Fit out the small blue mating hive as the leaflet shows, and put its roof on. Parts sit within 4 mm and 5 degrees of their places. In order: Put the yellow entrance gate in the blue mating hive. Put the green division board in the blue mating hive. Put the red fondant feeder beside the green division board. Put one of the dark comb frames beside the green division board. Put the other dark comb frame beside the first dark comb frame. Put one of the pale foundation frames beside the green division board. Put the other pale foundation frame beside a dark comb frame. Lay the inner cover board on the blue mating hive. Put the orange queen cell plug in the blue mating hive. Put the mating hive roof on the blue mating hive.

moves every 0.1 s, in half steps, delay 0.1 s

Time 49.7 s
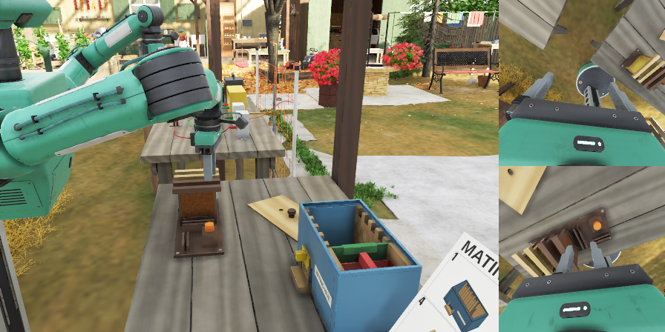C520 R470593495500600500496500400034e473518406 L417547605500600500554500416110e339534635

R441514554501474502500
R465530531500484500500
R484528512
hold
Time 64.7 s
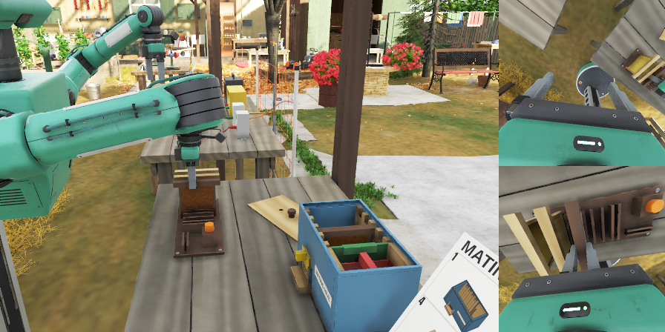C520 R458611517500600500513500401017e476532428 L417547605500600500554500416110e339534635

R500444496
R499418498e489454493
R499400498
R499390498
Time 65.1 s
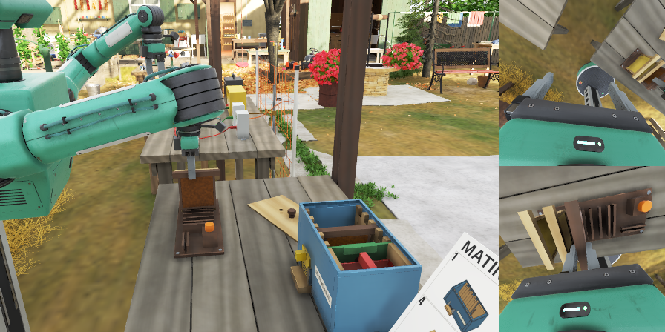C520 R458598516500600501514500401017e474522426 L417547605500600500554500416110e339534635

R501390495
R513396486
R529408474
R555438455
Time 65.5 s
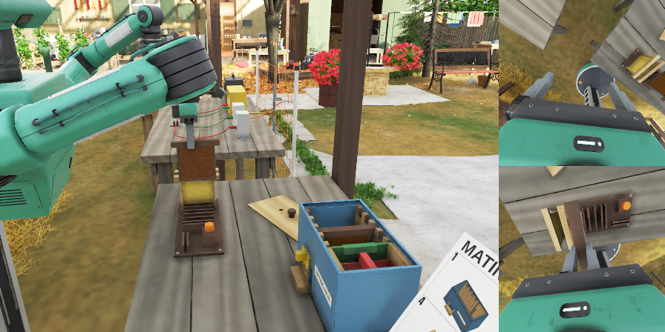C520 R460575515500600500514500401017e471513420 L417547605500600500554500416110e339534635

R576470439
R585490431
R586494428
R584494429
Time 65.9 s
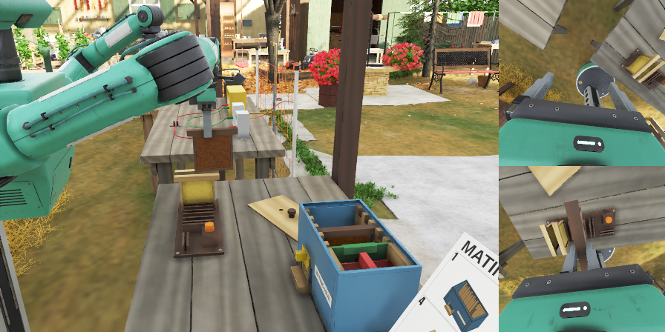C520 R475569504500600501514501401017e471514410 L417547605500600500554500416110e339534635

R583494432
R583494432
R585494431e497510463
R584494429e497508467
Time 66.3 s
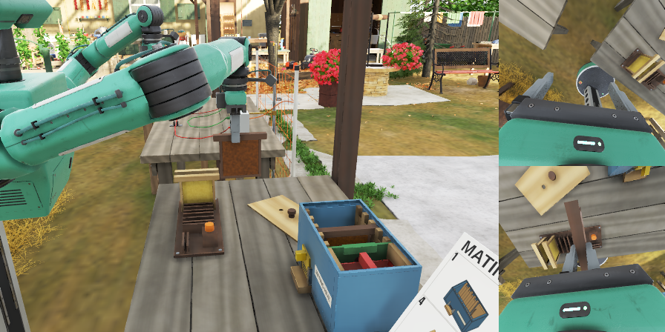C520 R494568490500600501514501401017e471518398 L417547605500600500554500416110e339534635

R582494430
R583496432
R585496431
R585494431
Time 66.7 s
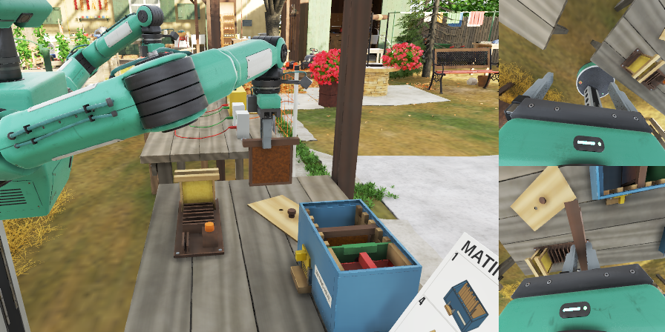C520 R515567473500600501514501401017e471521390 L417547605500600500554500416110e339534635

R583494432
R582496430
R582498430
R583498432
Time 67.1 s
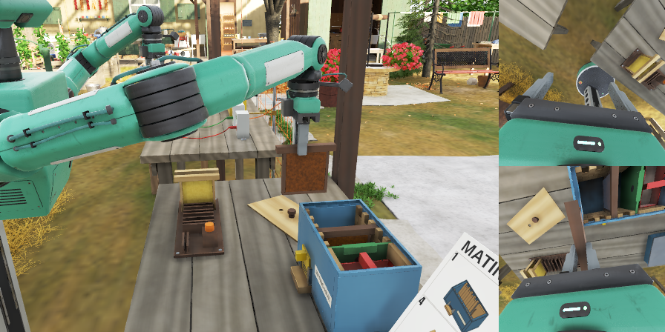C520 R532566460500600501514501401017e471523389 L417547605500600500554500416110e339534635

R577502438
R553518456
R527530475
R508520491
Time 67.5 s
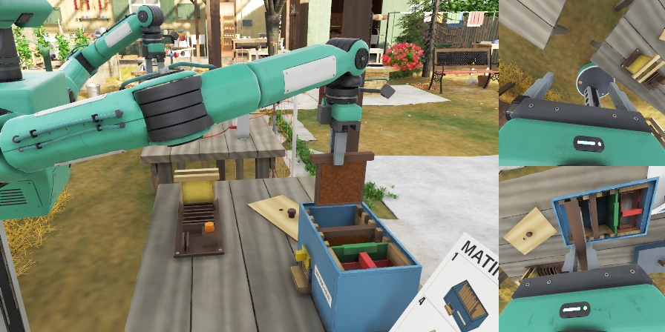C520 R549569447500600501514501401017e473527393 L417547605500600500554500416110e339534635

R500504496
hold
R497498499
R497502499
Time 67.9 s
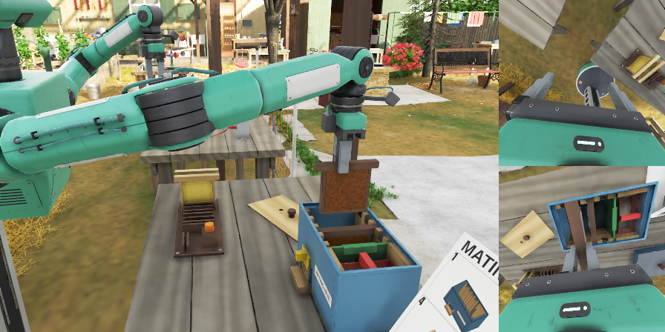C520 R550571447500600501514501401017e473528393 L417547605500600500554500416110e339534635

R497518499498502501500
R496538498
R497562499
R498578497
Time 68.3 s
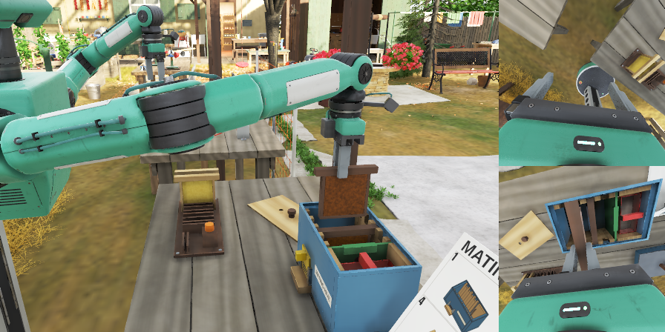C520 R550577447500600500513500401017e474531392 L417547605500600500554500416110e339534635

R498584497e505534497
R496580498
R497564499
R498546497
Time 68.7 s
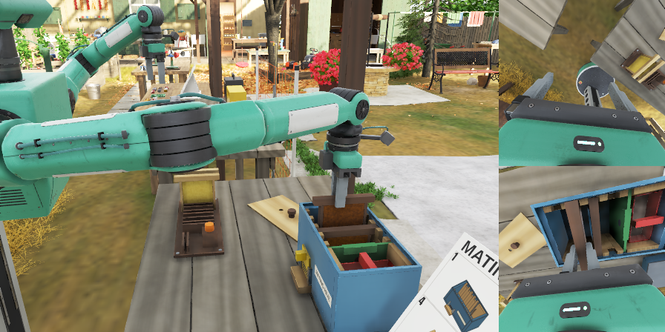C520 R550595447500600500513500401017e475539391 L417547605500600500554500416110e339535635

R498522497
hold
R497496499
hold
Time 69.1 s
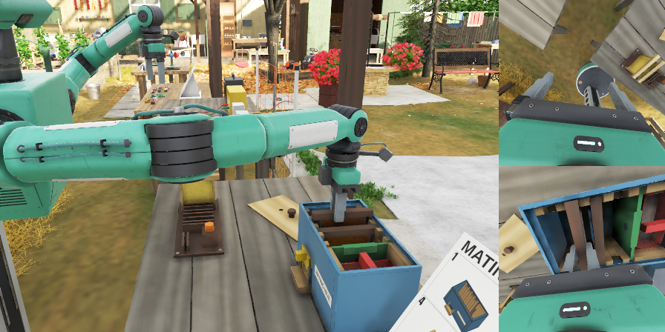C520 R550600447500600500513500401017e475540390 L417547605500600500554500416110e339534635

hold
R496502498
R496506498
R498510497
R499510498
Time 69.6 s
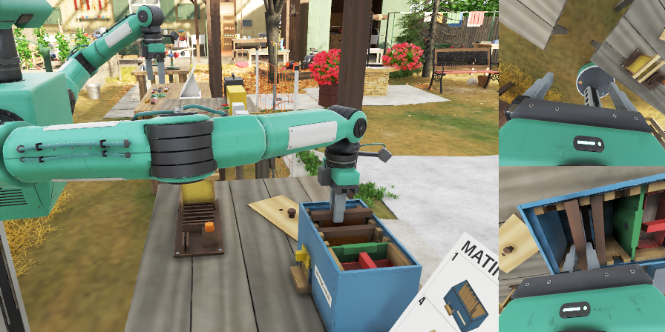C520 R550601447500600500513500401017e475540390 L417547605500600500554500416110e339535635

R497510499
R497508499
R496508498
R496510498
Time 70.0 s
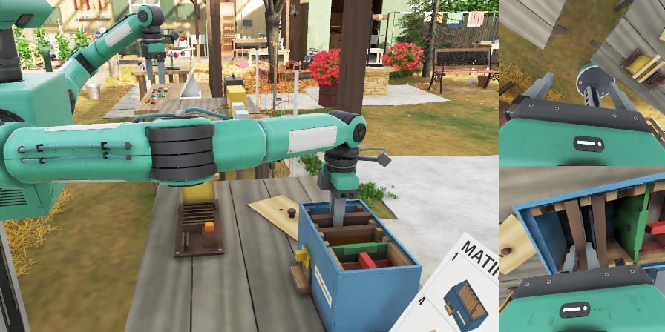C520 R550603447500600500513500401017e475542390 L417547605500600500554500416110e339534635

R498510497
R499508498
R499508498
R497508499
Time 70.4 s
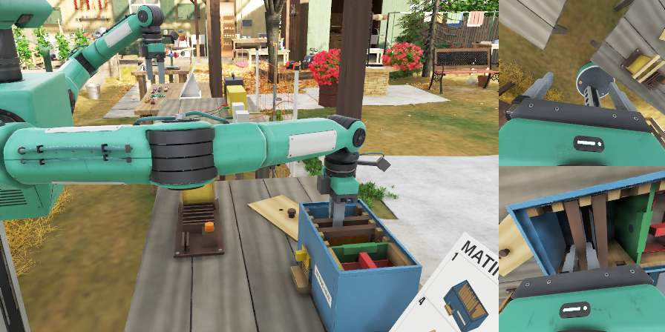C520 R550606447500600500513500401017e475543390 L417547605500600500554500416110e339534635

R498512497
R499498498
hold
hold
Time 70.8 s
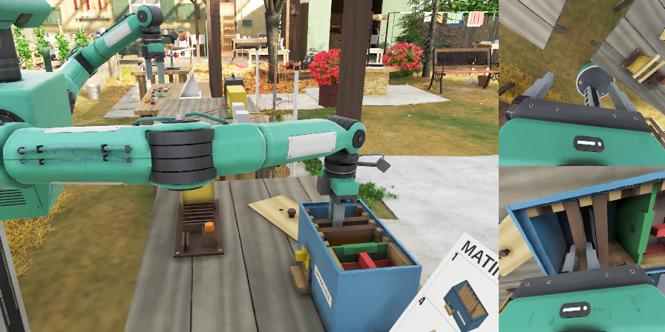C520 R550606447500600500513500401017e476543391 L417547605500600500554500416110e339534635

R496498498
hold
hold
R498498497500500500510
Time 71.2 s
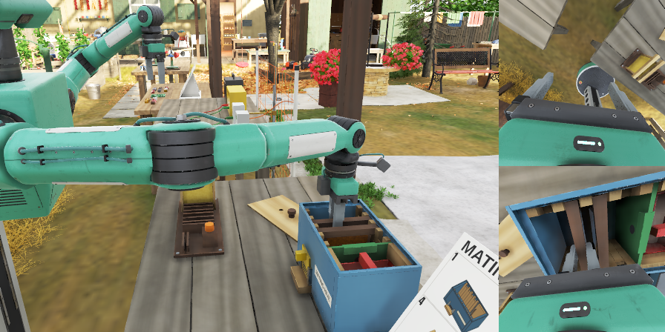C520 R550606447500600500513500401017e475543390 L417547605500600500554500416110e339534635

R498498497500500500508
hold
hold
R497490499
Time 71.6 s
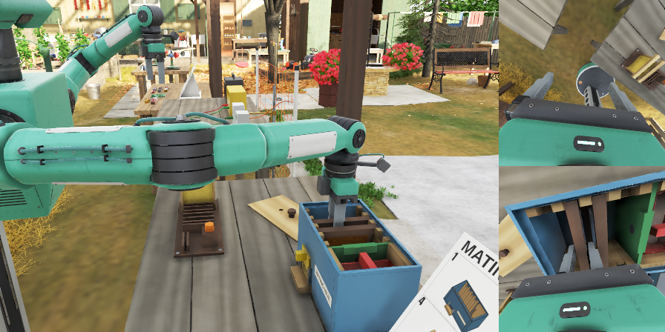C520 R550606447500600500513500401025e475543390 L417547605500600500554500416110e339534635

R497468499
R492448502
R480436514
R462440531
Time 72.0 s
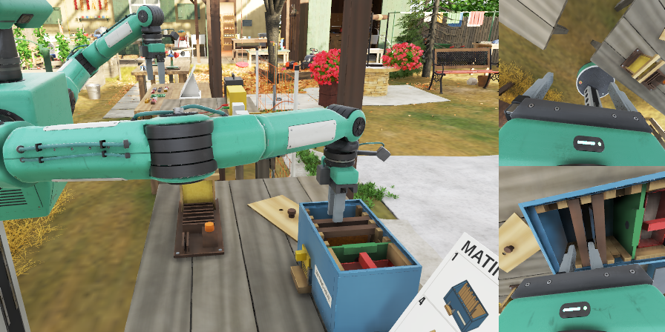C520 R549599448500600500513500401025e475540390 L417547605500600500554500416110e339534635

R439462551
R425484563
R419496569
R419496569
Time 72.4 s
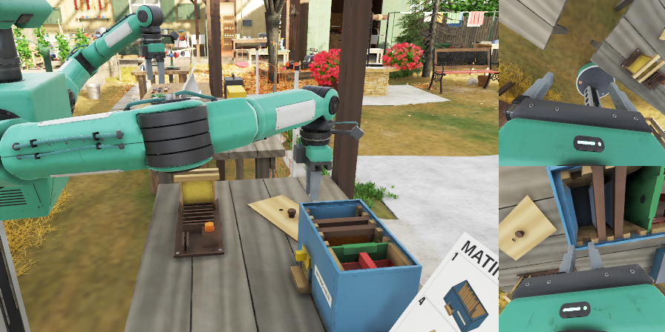C520 R533592462500600500513500401025e474534389 L417547605500600500554500416110e339534635

R419498569
R419500569e504490523
R419502569e504488528
R419500569e505490534
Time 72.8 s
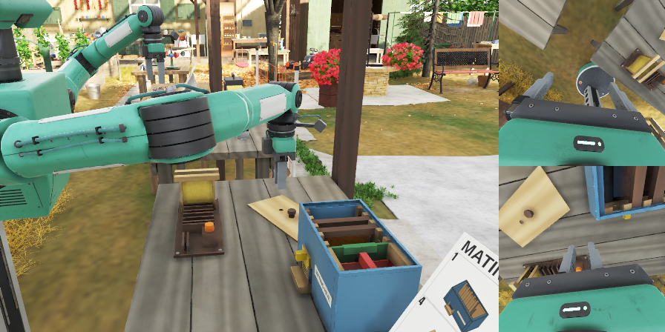C520 R517592475500600499513499401025e474533391 L417547605500600500554500416110e339534635

R420500566e506494535
R418500567e507494540
R419500569e506494547
R419500569503498501504e505494550
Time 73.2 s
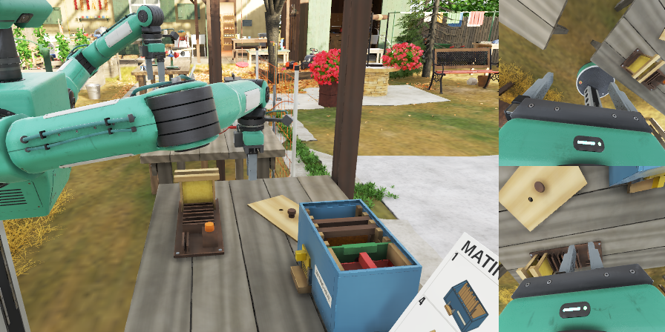C520 R500592490500600499513499401025e475530399 L417547605500600500554500416110e339534635

R421500568
R420500566500500500504
R418502567
R419500569
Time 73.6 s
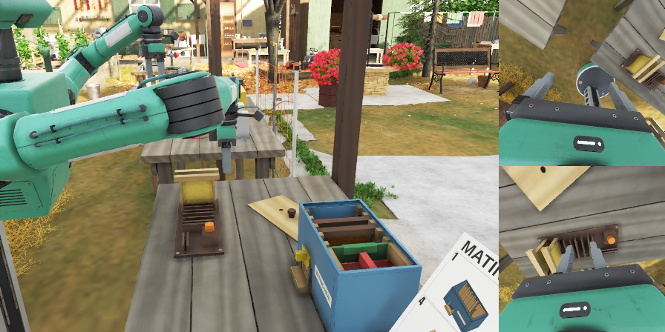C520 R482593505500600500513500401033e476528411 L417547605500600500554500416110e339534635

R419500569
R420502566
R422504565
R432508555
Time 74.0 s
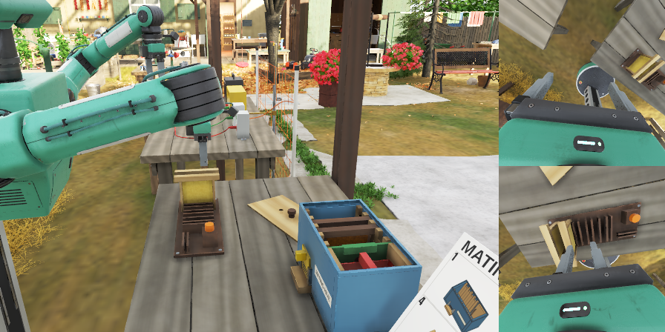C520 R464594521500600499513499401033e475527427 L417547605500600500554500416110e339534635

R457522534
R478530515
R492518502
hold
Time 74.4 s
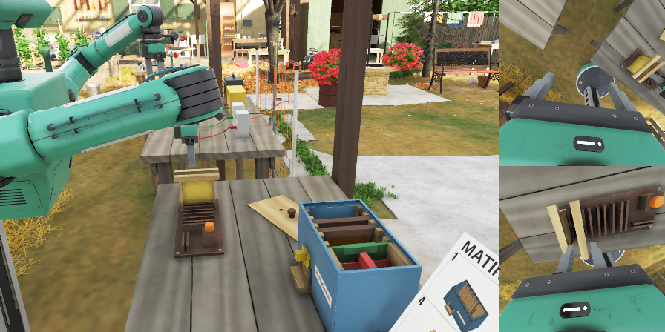C520 R456599528500600500513500401033e474529437 L417547605500600500554500416110e339534635

R499498498
hold
R499504498
R498522497
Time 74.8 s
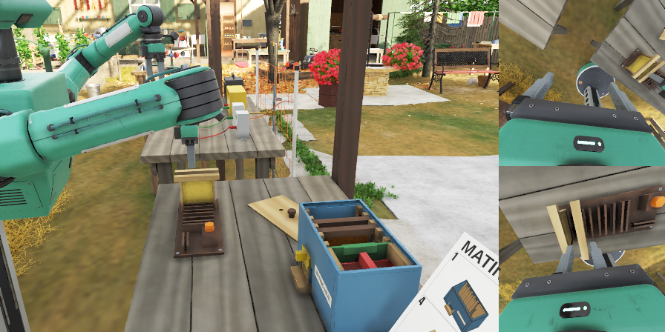C520 R456599528500600500513500401033e474529437 L417547605500600500554500416110e339534635

R498536497
R499538498503500501500
R499536498
R498532497
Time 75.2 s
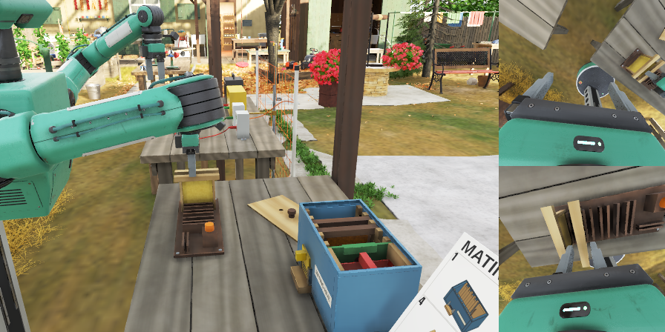C520 R456606528499600501513501401033e475533437 L417547605500600500554500416110e339534635

R498526497
R499512498
R499502498
hold
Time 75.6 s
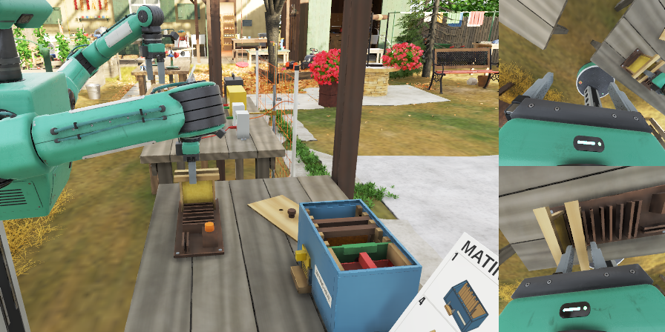C520 R456611528500600501513501401033e475536438 L417547605500600500554500416110e339534635

R498498497500500500467
hold
hold
hold
hold
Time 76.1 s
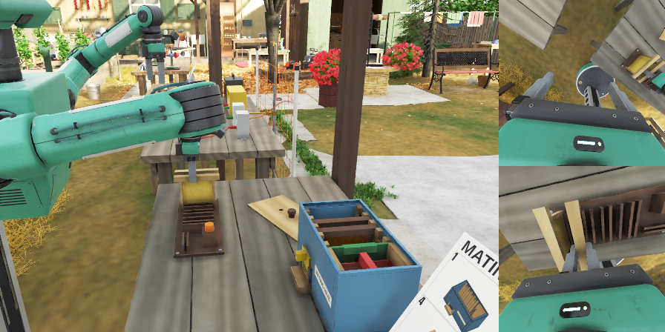C520 R456611528499600501513501401017e475536438 L417547605500600500554500416110e339534635

hold
R499474498499500498500e496482505
R499446498e492462502
R499418498e492458498
R498400497e491454492
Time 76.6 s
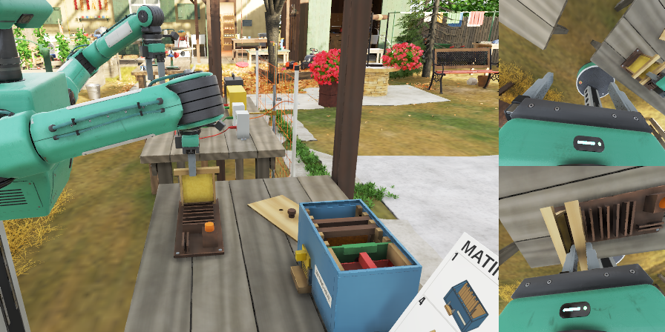C520 R456601528500600500513500401017e474529437 L417547605500600500554500416110e339534635

R498392497
R501392495
R511396487
R524406473
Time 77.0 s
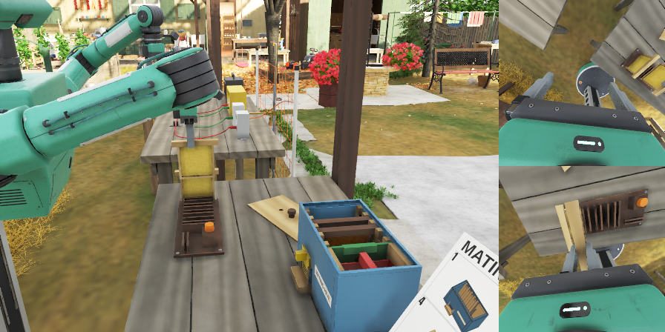C520 R458578527500600500513500401017e471518434 L417547605500600500554500416110e339534635

R544438447
R564470427
R574488419
R575494418
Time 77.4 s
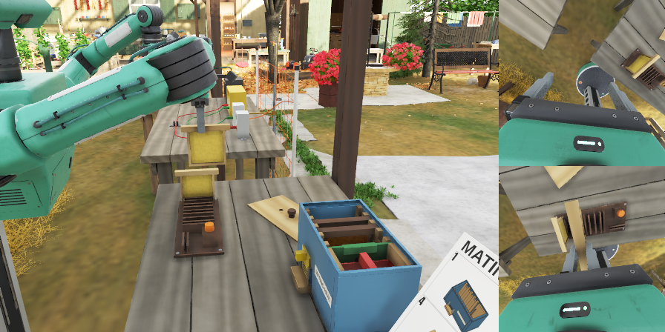C520 R468569515500600500513500401017e472516424 L417547605500600500554500416110e339534635

R572496420
R570494421
R571494418
R573494417
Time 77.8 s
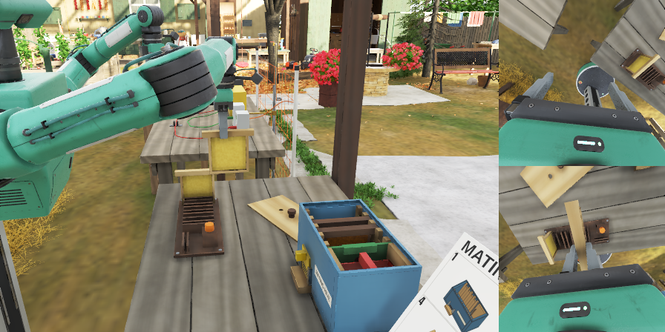C520 R485568498500600500513500401017e473519407 L417547605500600500554500416110e339534635

R574494419
R574494419
R574496419e491504457
R571496418e492506461
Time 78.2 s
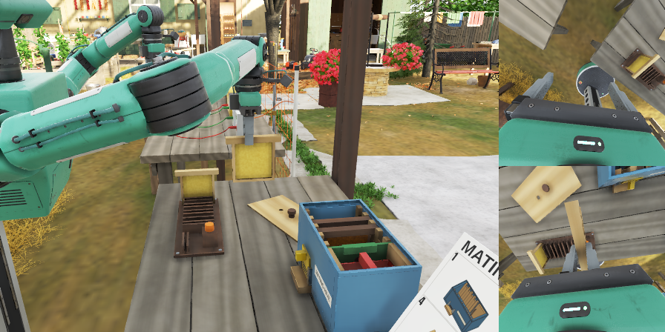C520 R504567479500600500513500401017e471522391 L417547605500600500554500416110e339534635

R571494418
R571496418
R572496420
R572496420
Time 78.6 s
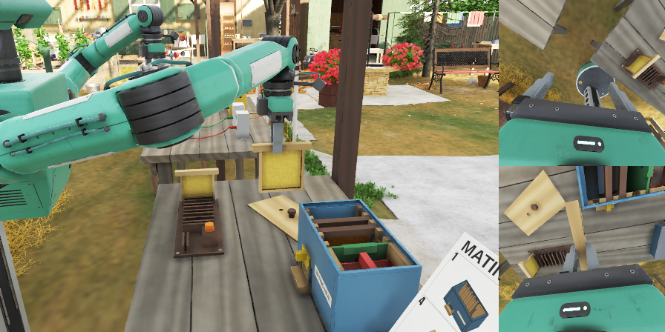C520 R518567464500600500513500401017e470524385 L417547605500600500554500416110e339534635

R572498420
R572498420
R572498420
R571498418
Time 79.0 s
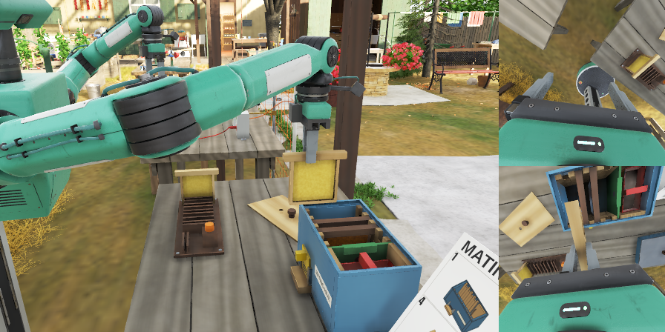C520 R535566447500600500513501401017e469526381 L417547605500600500554500416110e339535635

R570498421
R565502428
R545516449
R522530474
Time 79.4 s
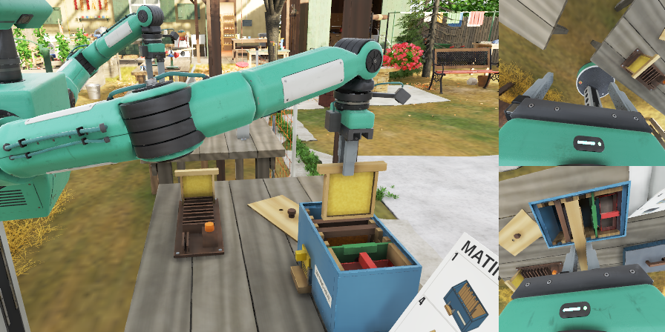C520 R550567431500600501513501401017e471528383 L417547605500600500554500416110e339535635

R507522489
hold
hold
hold
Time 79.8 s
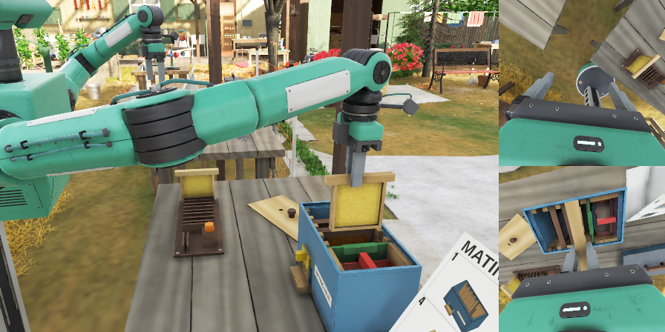C520 R552571429500600500513500401017e471530383 L417547605500600500554500416110e339535635

R497518499498500501500
R499540498
R499564498e506524499
R499578498e503530494
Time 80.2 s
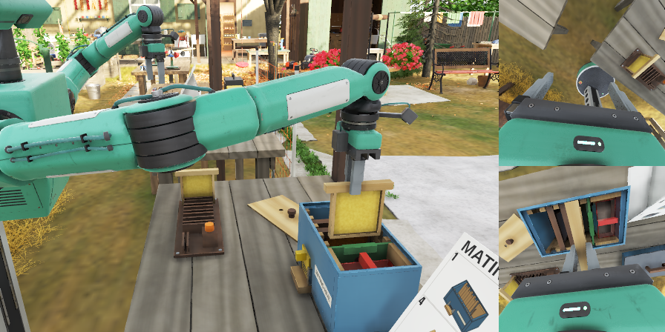C520 R553579429500600499513499401017e472534382 L417547605500600500554500416110e339534635

R497584499
R496580498
R496564498
R496546498
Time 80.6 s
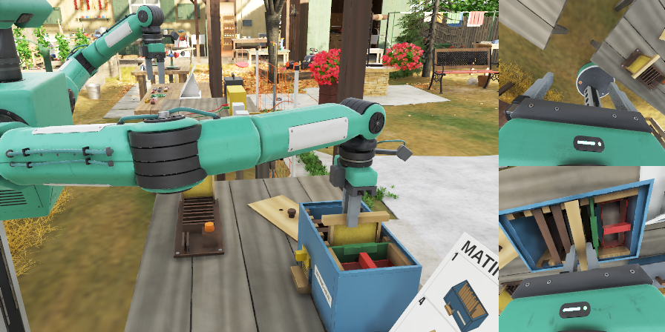C520 R552597429500600499513500401017e472541380 L417547605500600500554500416110e339534635

R497522499
hold
hold
hold
hold
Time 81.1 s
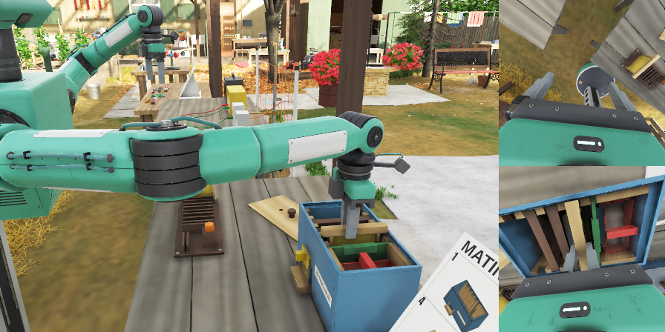C520 R552600429500600500513500401017e472543380 L417547605500600500554500416110e339534635

hold
R498502497
R498508497
R497510499
R497510499
R497510499
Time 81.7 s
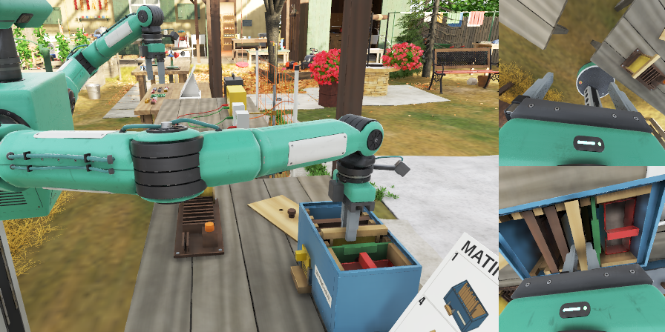C520 R552601429500600500513500401017e472543380 L417547605500600500554500416110e339534635

R496510498502500499500
R496508498
R499508498
R499510498
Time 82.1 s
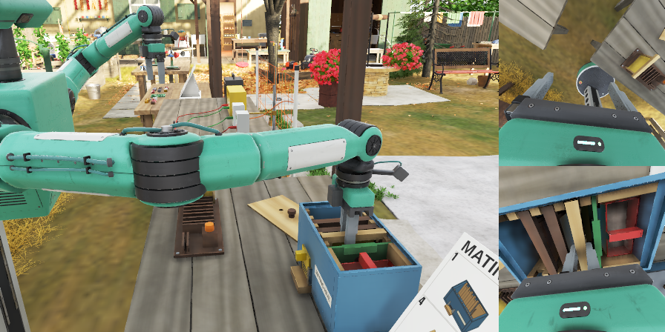C520 R552604429500600500513500401017e472545380 L417547605500600500554500416110e339534635

R497510499
R497508499
R499508498
R498512497
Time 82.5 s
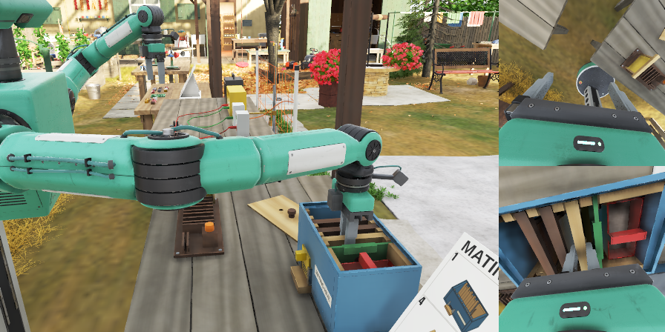C520 R552606429500600500513500401017e472546380 L417547605500600500554500416110e339534635

R499498498
hold
hold
R496498498
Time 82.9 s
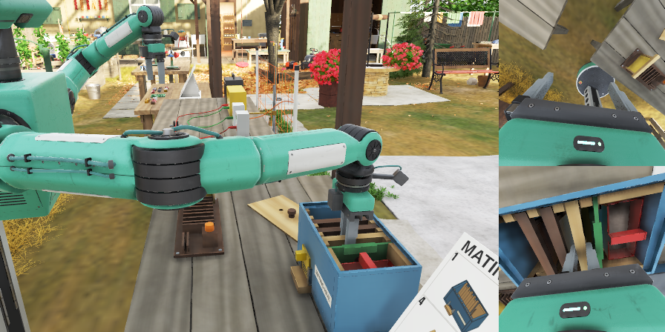C520 R553606429500600500513500401017e472546380 L417547605500600500554500416110e339534635

hold
hold
R499498498500500500510
R499498498500500500508
